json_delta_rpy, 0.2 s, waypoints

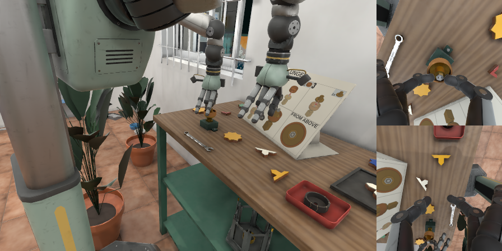R 435 -276 183, 0 0 -100, -100 1 0, 32, tips 0 -25 145, 23 103 129, 0 24 146, -23 100 131. L 518 27 94, 0 0 -100, 91 40 0, 17, tips 0 18 129, 23 -102 129, 0 -16 131, -23 -102 129. Base. Camera -138 -559 401, 61 68 -41, 75 -66 4

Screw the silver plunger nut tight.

{"right": {"position": {"x": -0.1, "y": -0.4, "z": 0.5}, "rotation": {"roll": 0.2, "pitch": 0.0, "yaw": -0.8}, "grip": 0.24, "thumb": {"thumb_x": 0.0, "thumb_y": -0.1, "thumb_z": 0.0}, "index": {"index_x": 0.0, "index_y": -0.4, "index_z": 0.4}, "middle": {"middle_x": 0.0, "middle_y": -0.8, "middle_z": -0.1}, "ring": {"ring_x": 0.0, "ring_y": 3.4, "ring_z": -3.3}}, "left": {"position": {"x": 0.2, "y": -0.2, "z": 0.5}, "rotation": {"roll": 0.2, "pitch": 0.0, "yaw": 50.4}, "grip": 0.14, "thumb": {"thumb_x": 0.0, "thumb_y": -0.2, "thumb_z": 0.0}, "index": {"index_x": 0.0, "index_y": -0.4, "index_z": -0.2}, "middle": {"middle_x": 0.0, "middle_y": 0.4, "middle_z": -0.1}, "ring": {"ring_x": 0.0, "ring_y": -0.2, "ring_z": -0.2}}, "base": {"forward": -0.1, "left": -0.4, "turn_left": 0.0}}
